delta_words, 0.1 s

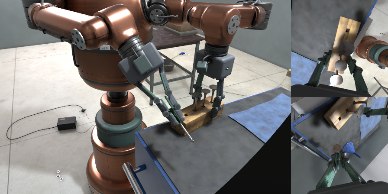R 75 321 428, 55 74 -38, 83 -48 27, 5. L 197 395 581, 0 100 0, -60 0 80, 59. Camera 1414, 0 53 85, 100 -1 0

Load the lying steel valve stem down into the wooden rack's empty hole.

R right 1 up 13 away 9 tipaway 8 cw 7 tipright 4 close 5 L right 0 close 10
